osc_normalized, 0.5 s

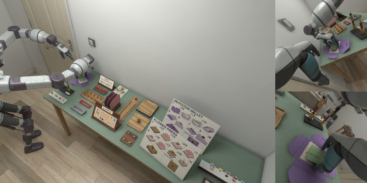R 787 12 27, -1 18 -98, -100 -1 1, 43, tips 21 14 153, 21 101 155, 8 54 88. L 719 228 157, 19 -5 -98, -64 75 -16, 69, tips 21 3 153, 21 -118 154, 9 -54 92. Base. Camera 576 -1624 1466, 34 59 -73, 89 -46 4

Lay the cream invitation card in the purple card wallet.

[0.000, -0.001, -0.043, 0.000, 0.000, 0.000, 0.33, 0.000, 0.000, 0.000, 0.000, 0.000, 0.000, 0.000, 0.000, 0.000, 0.000, 0.000, 0.000, 0.000, 0.000, 0.000, -0.15, 0.000, 0.000, 0.000, 0.000, 0.000, 0.000, 0.000, 0.000, 0.000, 0.000, 0.000, 0.000]
